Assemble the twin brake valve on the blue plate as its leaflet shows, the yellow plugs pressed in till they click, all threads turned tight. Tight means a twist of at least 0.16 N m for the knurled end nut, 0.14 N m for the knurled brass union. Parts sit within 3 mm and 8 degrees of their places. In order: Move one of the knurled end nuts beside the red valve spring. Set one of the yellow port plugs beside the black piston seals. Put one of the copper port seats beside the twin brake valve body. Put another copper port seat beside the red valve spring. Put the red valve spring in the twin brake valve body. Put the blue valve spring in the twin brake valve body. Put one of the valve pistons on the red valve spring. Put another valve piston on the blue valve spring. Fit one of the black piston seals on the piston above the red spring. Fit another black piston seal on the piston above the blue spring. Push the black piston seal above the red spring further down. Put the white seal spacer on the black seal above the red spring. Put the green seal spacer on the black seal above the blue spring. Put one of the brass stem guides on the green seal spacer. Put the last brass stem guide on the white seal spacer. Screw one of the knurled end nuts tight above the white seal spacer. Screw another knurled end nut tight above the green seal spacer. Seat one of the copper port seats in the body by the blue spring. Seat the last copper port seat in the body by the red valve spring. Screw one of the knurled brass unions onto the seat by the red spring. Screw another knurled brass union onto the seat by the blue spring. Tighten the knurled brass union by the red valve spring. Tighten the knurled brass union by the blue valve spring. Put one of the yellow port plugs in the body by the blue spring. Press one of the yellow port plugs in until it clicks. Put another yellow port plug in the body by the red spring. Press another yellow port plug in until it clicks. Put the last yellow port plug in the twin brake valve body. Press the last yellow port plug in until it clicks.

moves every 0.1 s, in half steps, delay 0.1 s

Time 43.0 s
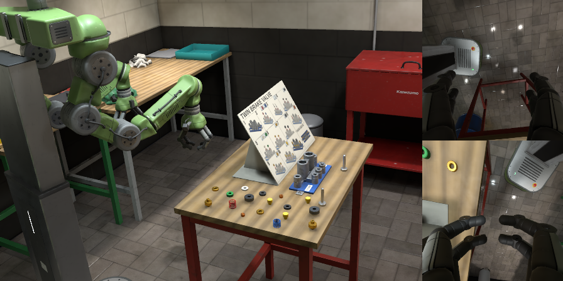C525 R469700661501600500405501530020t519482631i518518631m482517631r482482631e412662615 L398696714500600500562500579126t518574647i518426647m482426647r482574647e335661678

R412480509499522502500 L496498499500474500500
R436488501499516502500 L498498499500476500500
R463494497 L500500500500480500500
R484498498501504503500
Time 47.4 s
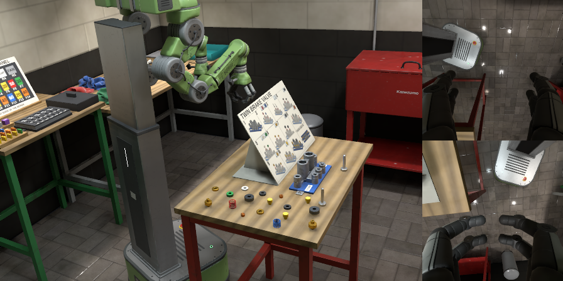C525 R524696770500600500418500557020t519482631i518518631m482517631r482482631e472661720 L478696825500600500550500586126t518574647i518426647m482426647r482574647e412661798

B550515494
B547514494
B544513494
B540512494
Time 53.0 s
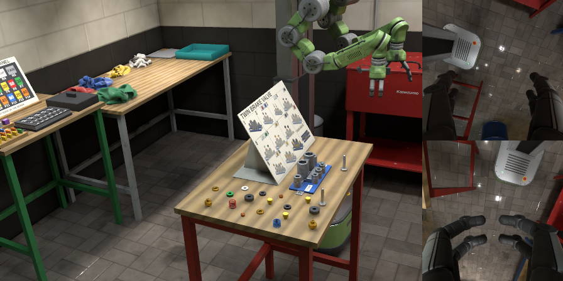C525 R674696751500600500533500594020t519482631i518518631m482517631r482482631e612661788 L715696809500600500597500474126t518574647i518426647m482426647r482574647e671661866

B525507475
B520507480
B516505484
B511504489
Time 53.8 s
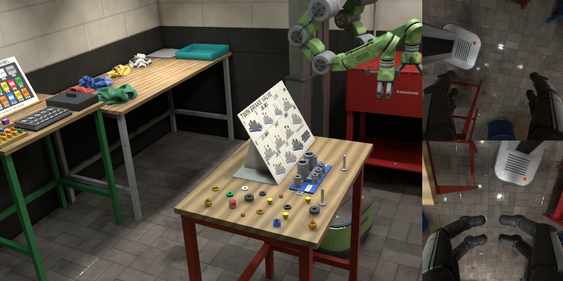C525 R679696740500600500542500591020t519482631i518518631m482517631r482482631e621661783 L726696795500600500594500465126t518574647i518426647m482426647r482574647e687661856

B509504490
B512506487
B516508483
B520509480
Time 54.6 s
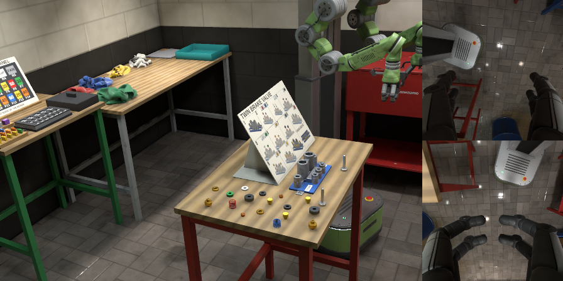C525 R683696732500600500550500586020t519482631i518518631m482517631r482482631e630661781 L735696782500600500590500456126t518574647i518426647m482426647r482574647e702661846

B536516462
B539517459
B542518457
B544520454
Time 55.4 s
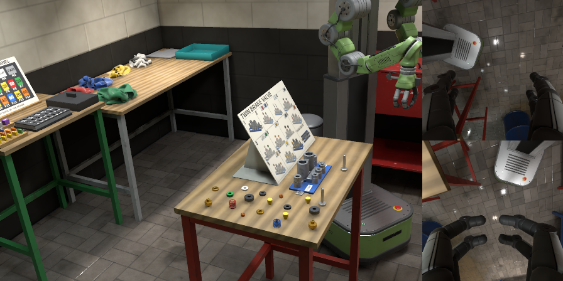C525 R691695709500600500571500571020t519482631i518518631m482517631r482482631e652661769 L754696744500600500576500435126t518574647i518426647m482426647r482574647e739661814

B556524442
B558525440
B560525438
B561526436
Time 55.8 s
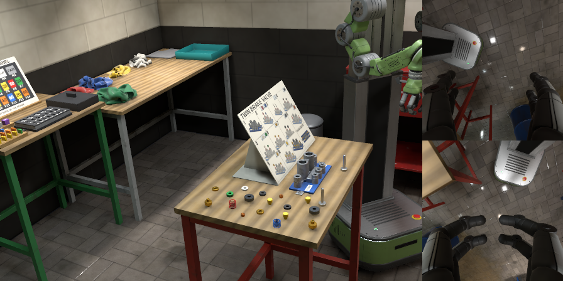C525 R693695693500600500582500557020t519482631i518518631m482517631r482482631e665661759 L761696716500600500563500423126t518574647i518426647m482426647r482574647e758661788

B562526435
B564527434
B565527434
B565527432
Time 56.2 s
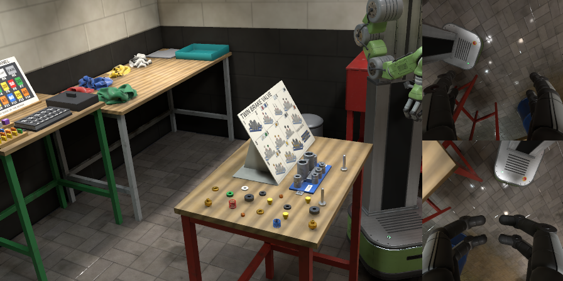C525 R691695674500600500592500540020t519482631i518518631m482517631r482482631e677661744 L763696684500600500547500412126t518574647i518426647m482426647r482574647e774661754

B566527432
B567528431
B567528431
B566527431
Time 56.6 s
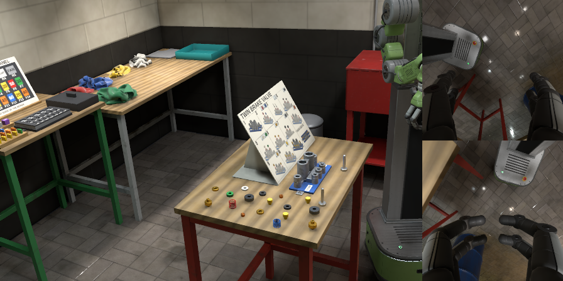C525 R686695655500600500598500521020t519482631i518518631m482517631r482482631e686661727 L758696650500600500528500404126t518574647i518426647m482426647r482574647e783661717

B566527432
B565528432
B565527433
B564527433
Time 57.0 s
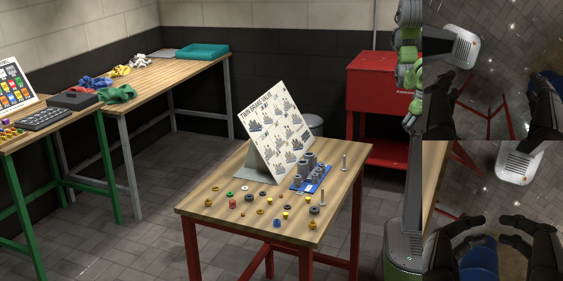C525 R677696637500600500600500500020t519482631i518518631m482517631r482482631e691661708 L746696618500600500508500400126t518574647i518426647m482426647r482574647e784661678

B563526434
B562526436
B561526438
B559525439
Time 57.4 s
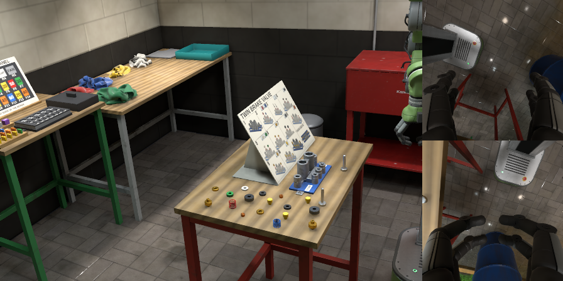C525 R665696622500600500598500480020t519482631i518518631m482517631r482482631e693661689 L729696590500600500488500401126t518574647i518426647m482426647r482574647e778661641

B557524440
B555523442
B553523445
B550522448
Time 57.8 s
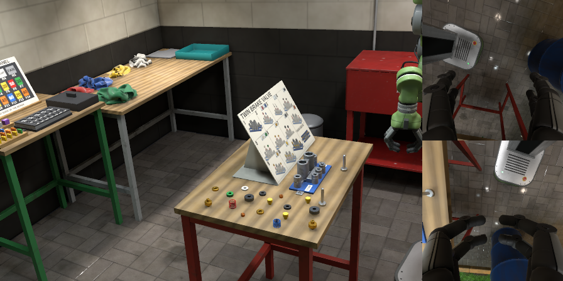C525 R651696611500600500593500463020t519482631i518518631m482517631r482482631e691661671 L708696567500600500470500405126t518574647i518426647m482426647r482574647e766661609

B548521450
B546520452
B543519455
B540518458
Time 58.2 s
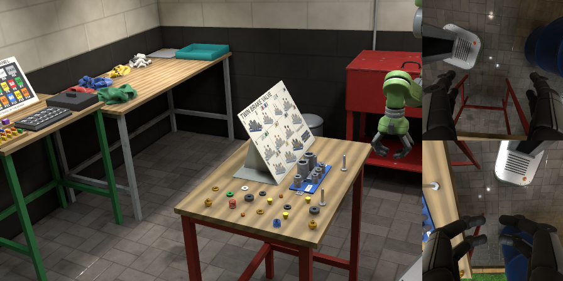C525 R638696604500600500586500449020t519482631i518518631m482517631r482482631e687661657 L688696552500600500456500410126t518574647i518426647m482426647r482574647e752661584

B537517461
B534516464
B531514468
B528512471
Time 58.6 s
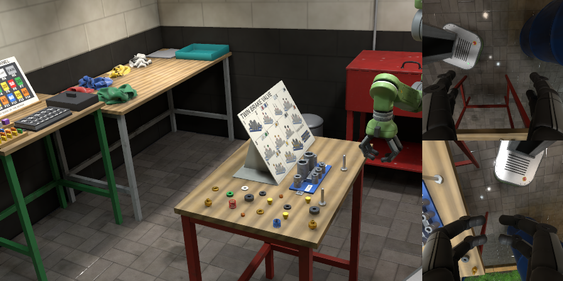C525 R628696600500600500580500439020t519482631i518518631m482517631r482482631e682661647 L671696542500600500445500416126t518574647i518426647m482426647r482574647e738661567

B524511474
B521510478
B518509481
B514507485
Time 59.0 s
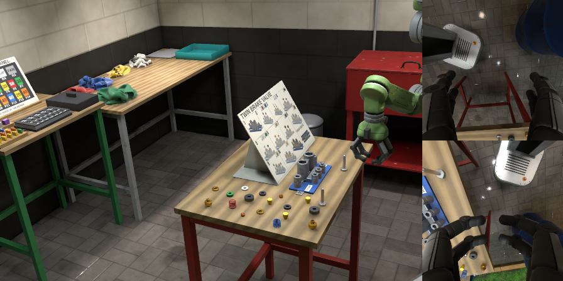C525 R620696597500600500574500433020t519482631i518518631m482517631r482482631e679661640 L659696537500600500439500421126t518574647i518426647m482426647r482574647e728661556

B510505489
B507503493
B504502496
hold
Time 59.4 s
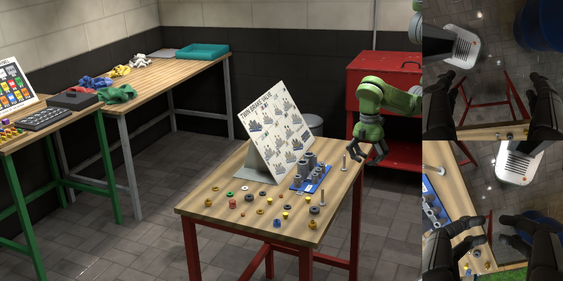C525 R617696596500600500572500431020t519482631i518518631m482517631r482482631e677661637 L653696534500600500436500423126t518574647i518426647m482426647r482574647e723661551

hold
hold
B501501497
B505503490
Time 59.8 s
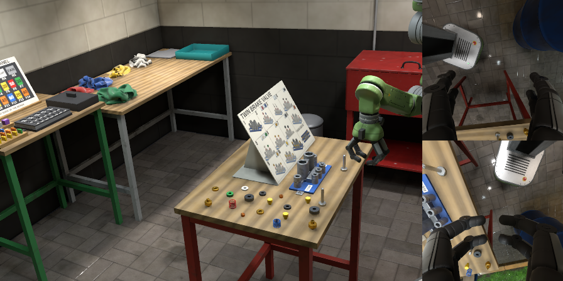C525 R617696597500600500572500430020t519482631i518518631m482517631r482482631e677661637 L653696535500600500436500423126t518574647i518426647m482426647r482574647e723661551

B509505481
B514508471
B519510462
B523512453
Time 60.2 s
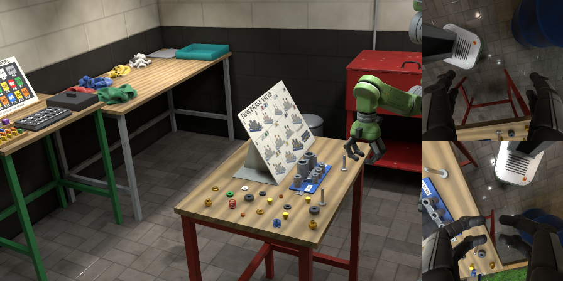C525 R615695599500600500568500427020t519482631i518518631m482517631r482482631e676661636 L648695535500600500432500427126t518574647i518426647m482426647r482574647e718661547

B526514446
B530516439
B533517433
B535518428
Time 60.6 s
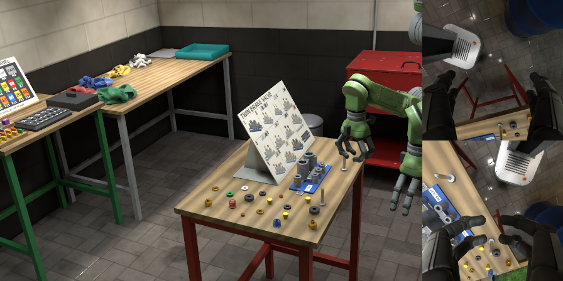C525 R608695605500600500556500417020t519482631i518518631m482517631r482482631e674661632 L630696537500600500421500438126t518574647i518426647m482426647r482574647e701661538

B537518423
B539519420
B540520419
B540520419
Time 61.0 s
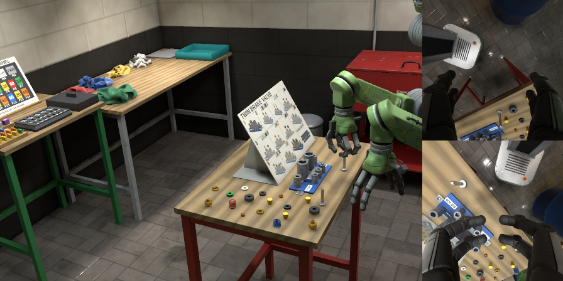C525 R600695616500600500535500406020t519482631i518518631m482517631r482482631e671661627 L606696544500600500409500458126t518574647i518426647m482426647r482574647e676661530

B540519419
B538519421
B537519424
B535518428
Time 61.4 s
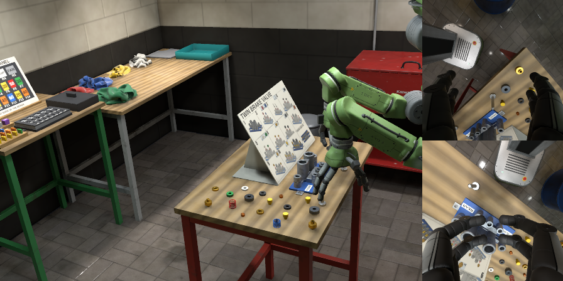C525 R595696629500600500512500401020t519482631i518518631m482517631r482482631e666661623 L583696558500600500402500481126t518574647i518426647m482426647r482574647e648661527

B533517433
B529515439
B526513446
B522512454
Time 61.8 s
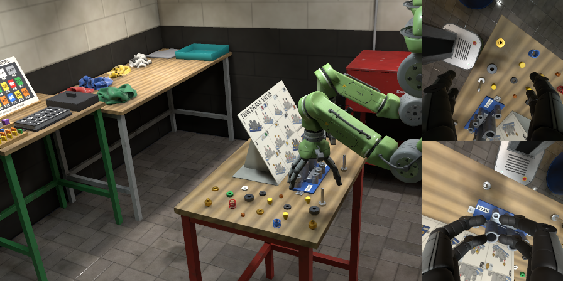C525 R593696641500600500491500400020t519482631i518518631m482517631r482482631e662661621 L567696574500600500400500501126t518574647i518426647m482426647r482574647e624661530

B518510463
B513507472
B509505481
B504503491
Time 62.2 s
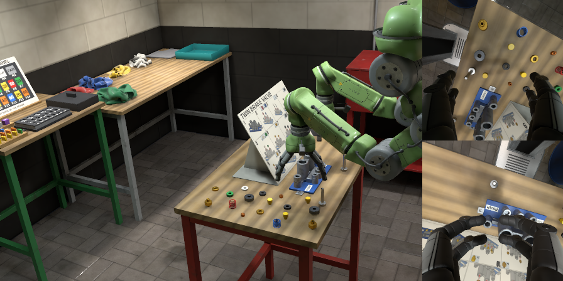C525 R593696648500600500480500402020t519482631i518518631m482517631r482482631e659661620 L560696585500600500401500513126t518574647i518426647m482426647r482574647e611661535

hold
hold
hold
hold
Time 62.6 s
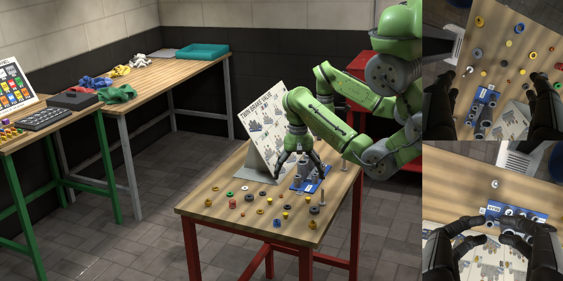C525 R593696649500600500478500402020t519482631i518518631m482517631r482482631e659661619 L559696586500600500401500514126t518574647i518426647m482426647r482574647e609661535

hold
hold
hold
hold
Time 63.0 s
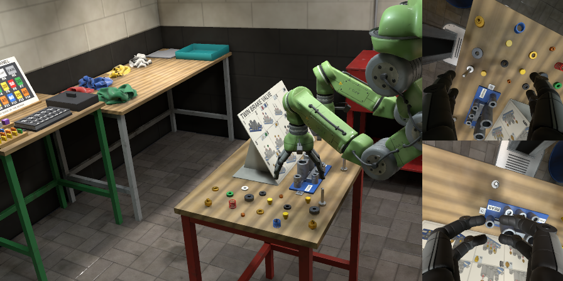C525 R593696649500600500478500402020t519482631i518518631m482517631r482482631e659661620 L559696586500600500401500514126t518574647i518426647m482426647r482574647e609661535

hold
hold
hold
R491498526t500502499i500499499m500499499r500501499 L487504502500492500500t500496500i500504500m500504500r500496500
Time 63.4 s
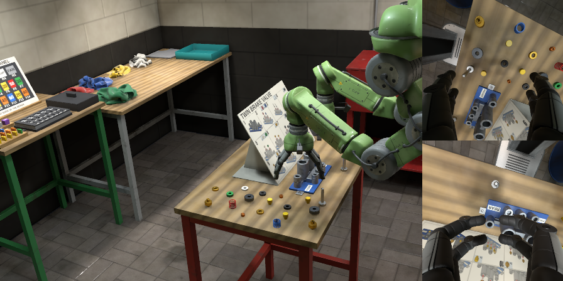C525 R593696649500600500478500402020t519482631i518518631m482517631r482482631e659661620 L559696586500600500401500514126t518574647i518426647m482426647r482574647e609661535

R481498555t500502500i500498500m500499500r500501500e468486518 L471510503500482500500t500490500i500510500m500510500r500490500
R481500584r500501500e461474526 L462512506500478500500t500488500i500512500m500512500r500488500e479506516
R490500600 L460514505499478502500t500490500i500511500m500511500r500489500e479502516
R508500592 L462514506501478503500t500493500i500511500m500511500r500489500
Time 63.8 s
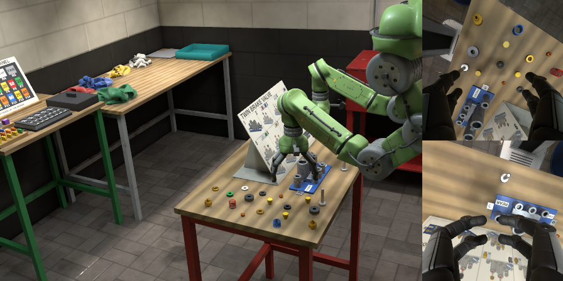C525 R590696660500600500478500402017t519484630i518517631m482517631r482483631e653658623 L554697587500600500400500504113t518564647i518436647m482436647r482564647e606662538

R525500573 L464512504502478501500t500495500i500511500m500511500r500489500
R537498556 L465510502500478500500t500495500i500511500m500511500r500489500
R545498548 L465512502499478502500t500494499i500511498m500511498r500489498
R559498555 L465512502501478503500t500493500i500511494m500511494r500489494
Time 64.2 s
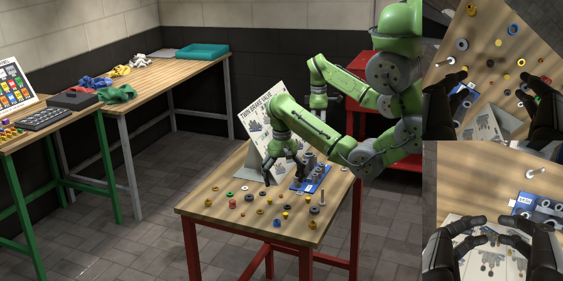C525 R594696677500600500478500402016t519484631i518516631m482516631r482483631e649656628 L545701588501600500401501487091t518556647i518449647m482449647r482551647e601664542

R573498564 L463512504502478501500t500492500i500512488m500512488r500488488
R567500556 L463512504500478500500t500491498i500513486m500513486r500487486
R555500543 L463512504500478500500t500491494i500511490m500511490r500489490
R555498537 L463512504499478502500t500491490i500510495m500510495r500490495
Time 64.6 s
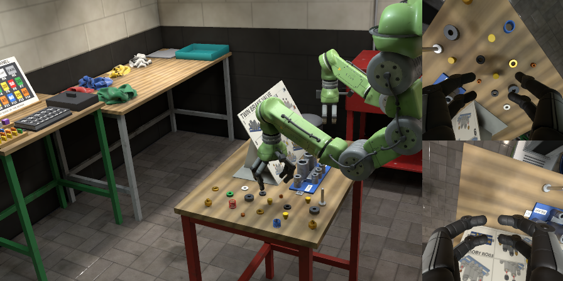C525 R607696689499600500478500402016t519484631i518516631m482516631r482483631e652655630 L537704589500600500404500471064t518545646i518466635m482466635r482534635e595666545

R563498537 L463512504499478502500t500490488i500508499m500508499r500492499
R575498539 L465512502502478501500t500489490i500505500m500505500r500495500
R584498538 L465512502502478501500t500491494
R572500530 L463512504499478502500t500491498
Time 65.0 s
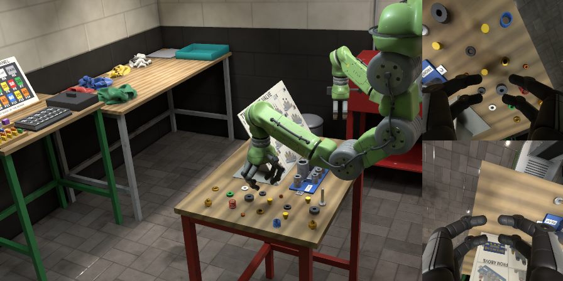C525 R621696698499600500478500402016t519484631i518516631m482516631r482483631e654654631 L529707591501600500410500456040t518532633i518476631m482476631r482524631e589667548

R558500521 L463512504499478502500t500498500i500508497m500508497r500492497
R566498517 L463512504502478501500t500498500i500501500m500500499r500499500
R583498517 L463512504502478501500t500496498i500505498m500505498r500495498
R593500512500500500500 L463512502499478502500t500498499i500496501m500496501r500504501
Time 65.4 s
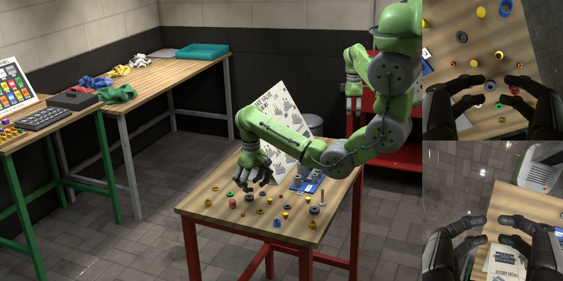C525 R636696704500600500478500402016t519484631i518516631m482516631r482483631e657654632 L520710592500600500419500441029t518525631i518481629m482481629r482519629e583667551

R592500505 L465512502499478502500t500499500
R570498501 L464510504502478501500
R543498498 L463512504502480501500
R520500498 L463512504499480502500
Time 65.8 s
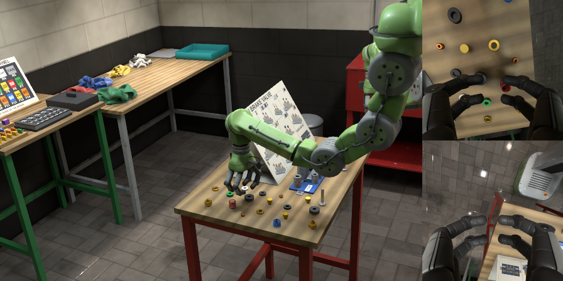C525 R654696705499600500478500402016t519484631i518516631m482516631r482483631e660653631 L512713593500600500430500429029t518523630i518478630m482477630r482522630e577666554

L463514504499478502500
L463514502502478501500
L465514502502478501500
R501498496 L471514503501482503500
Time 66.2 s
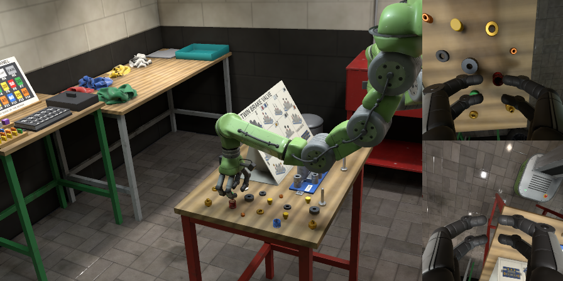C525 R656696706500600500478500402016t519484631i518516631m482516631r482483631e660653631 L504716594500600500442500418030t518523630i518477630m482477630r482523630e570663556

L480512502501488503500
L492508499
L498502499500498500500
hold
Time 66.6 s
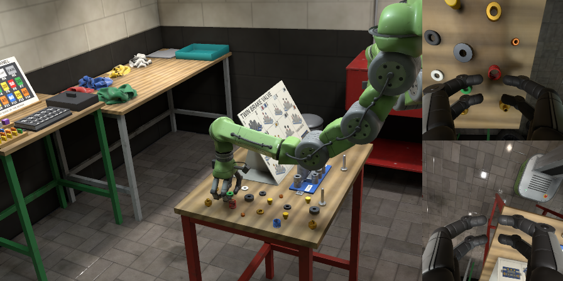C525 R656696705500600500478500402016t519484631i518516631m482516631r482483631e660653631 L499719595500600500450500413030t518523630i518477630m482477630r482523630e567662558

hold
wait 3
L499498497
hold
hold
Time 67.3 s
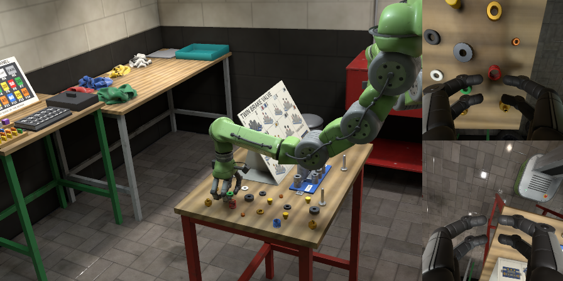C525 R656696705500600500478500402016t519484631i518516631m482516631r482483631e660653631 L499719595500600500451500413030t518523630i518477630m482477630r482523630e566661558

hold
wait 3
L501510496
L502520494t500496500i500503500m500502500r500497500
L502520494t500494500i500505500m500508500r500495500
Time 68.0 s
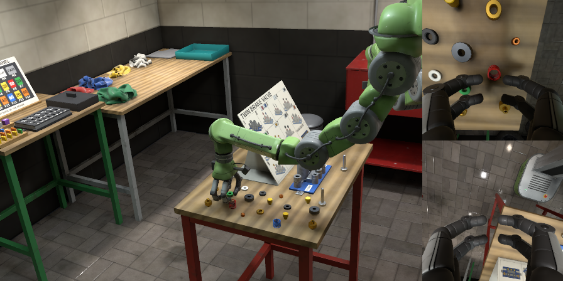C525 R656696705500600500478500402016t519484631i518516631m482516631r482483631e660653631 L499721595500600500451500413030t518522630i518477630m482477630r482523630e566661558

L501514496m500509500
Lt500497500i500505500m500505500r500495500
Li500505500m500504500r500495500
Lt500503500i500501500m500500501r500498500
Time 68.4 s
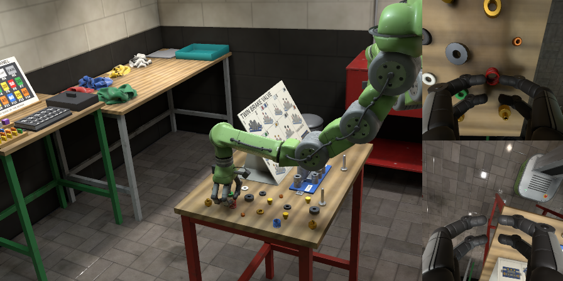C525 R656696705500600500478500402016t519484631i518516631m482516631r482483631e660653631 L499723594500600500451500413019t518517631i518482631m482485630r482517630e567662557

Lt500501499i500503499m500503499r500498499
L504496499t500499499i500504498m500504498r500497498
L515478505t500495498i500506497m500507497r500495497
L531458515
L561450532i500506498r500497500
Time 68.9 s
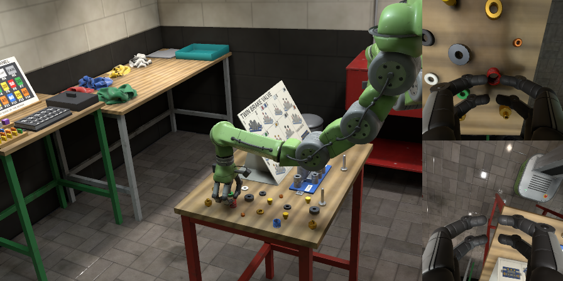C525 R656696705500600500478500402016t519484631i518516631m482516631r482483631e660653631 L500721595500600500451500413018t518518630i518484630m482489629r482513629e567662557

L586450545t500496499m500501500
L598456552
L602460553
L602462553
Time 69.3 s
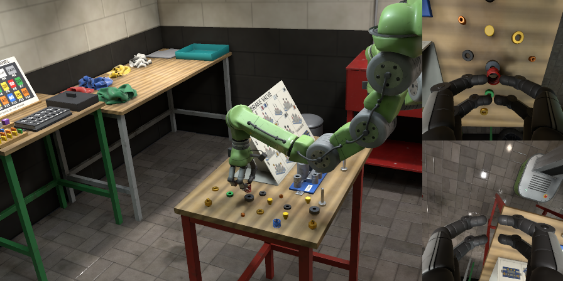C525 R656696705500600500478500402016t519484631i518516631m482516631r482483631e660653631 L516711604499600500451500413018t518518631i518484631m482492628r482510628e577665559

L602462553
L602462553
L601462555
L601464555
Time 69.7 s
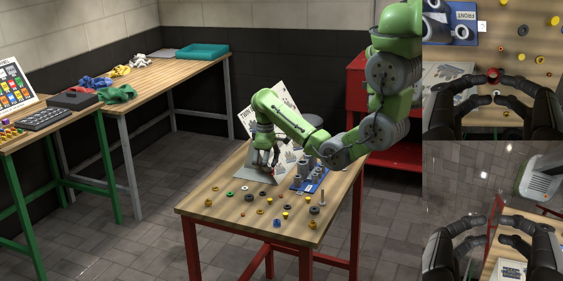C525 R656696705500600500478500402016t519484631i518516631m482516631r482483631e660653631 L538703615499600500451500413018t518518631i518484631m482492628r482510628e587665561

L600466553
L592482545
L578500538
L549516524
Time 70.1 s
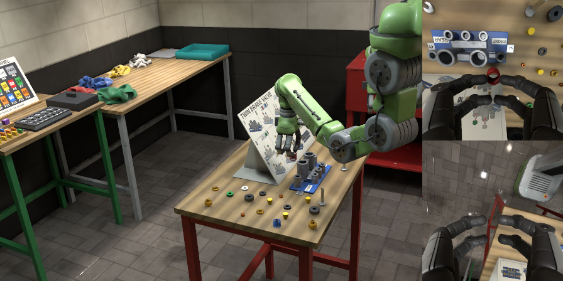C525 R656696705500600500478500402016t519484631i518516631m482516631r482483631e660653631 L558697626499600500451499413018t518517631i518484631m482492628r482510628e594662564

L520522509
L504516499
hold
hold
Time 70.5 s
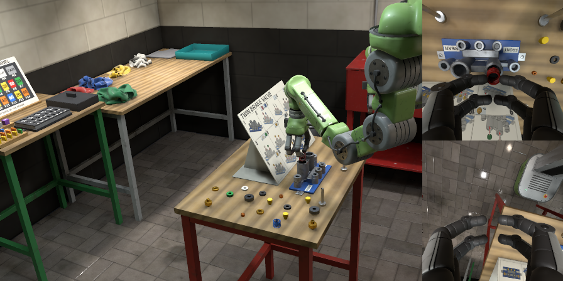C525 R656696705500600500478500402016t519484631i518516631m482516631r482483631e660653631 L565700630500600500451500413018t518517631i518484631m482492628r482510628e596665565

hold
L501500498
hold
hold
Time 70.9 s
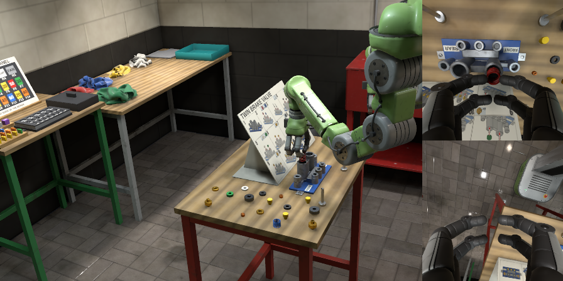C525 R656696705500600500478500402016t519484631i518516631m482516631r482483631e660653631 L565701630500600500451500413018t518517631i518484631m482492628r482510628e596665565

hold
L501508496
L501518496
L503524497
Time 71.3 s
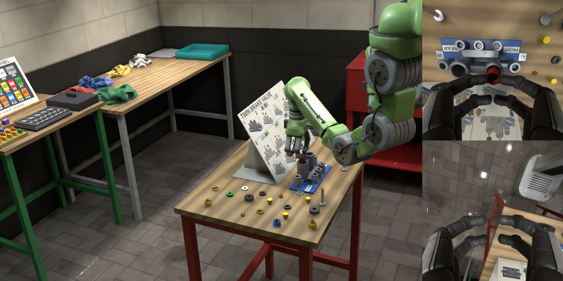C525 R656696705500600500478500402016t519484631i518516631m482516631r482483631e660653631 L565702630500600500451500413018t518517631i518484631m482492628r482510628e596666565

L501524498
L501520498
L501512498t500497498i500504498
L501506496500498500500t500499499i500501499
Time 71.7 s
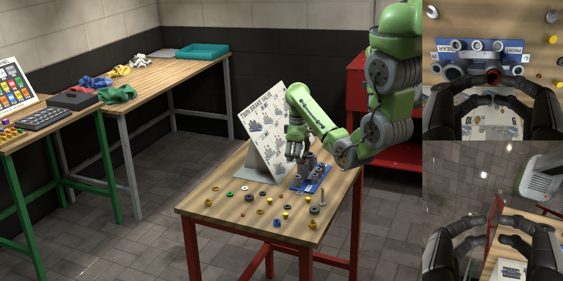C525 R656696705500600500478500402016t519484631i518516631m482516631r482483631e660653631 L565707630500600500451500413018t518518631i518484631m482492628r482510628e597668564

L501502496500496500500t500501500i500499500m500499500r500501500
L501500496502496501500t500502500m500498500r500502500
Lt500503500i500498500m500497500r500503500
Lt500503500i500497500m500497500r500503500
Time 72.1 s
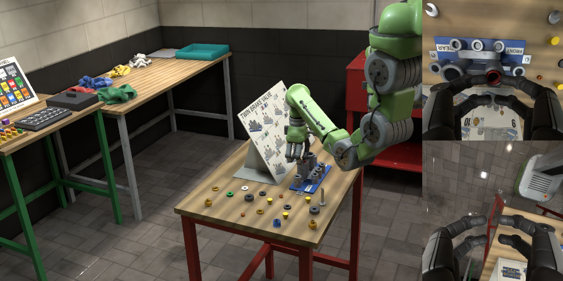C525 R656696705500600500478500402016t519484631i518516631m482516631r482483631e660653631 L565708630500600500453500412019t518519631i518484631m482491628r482511629e597669564

Lt500505500i500494500m500492501r500508501
Li500494500m500490502r500508501
Li500496500m500491502r500507502
Lt500501500r500504501
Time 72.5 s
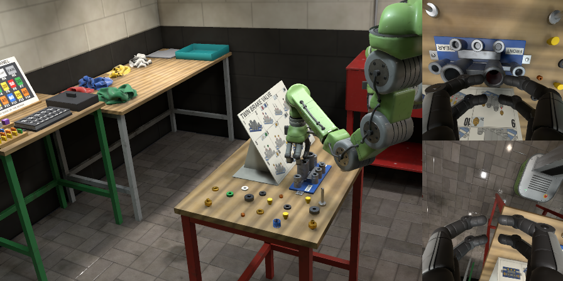C525 R656696705500600500478500402016t519484631i518516631m482516631r482483631e660653631 L565708630500600500453500412030t518524630i518478631m482482629r482519629e597669563

L496492488500498500500i500499500m500496501r500503501
L489480473500496500500
L478482448500492500500t500499500
L467498420500488500500r500501500
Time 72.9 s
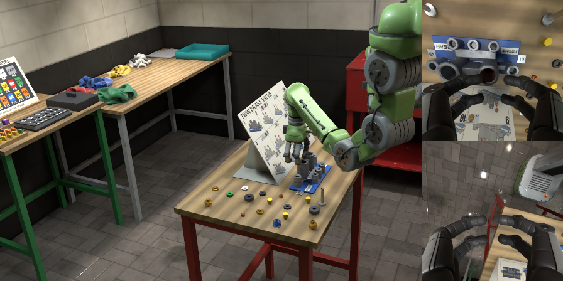C525 R656696706500600500478500402016t519484631i518516631m482516631r482483631e660653631 L563705626500600501455500411032t518524630i518477631m482478631r482522631e597669562

L456512402498486499500t500499500
L454520397498484499500
L453522398500484500500
L453524398499484502500
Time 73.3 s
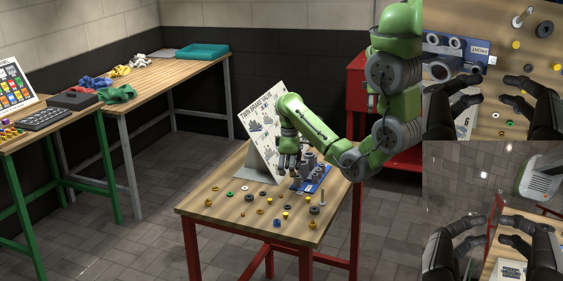C525 R656696705500600500478500402016t519484631i518516631m482516631r482483631e660653631 L554708606500600501465501406031t518523630i518477631m482477631r482523631e598671551

L454524397497484501500
L454524397498484499500
L454524397497484501500
L454524397497484501500
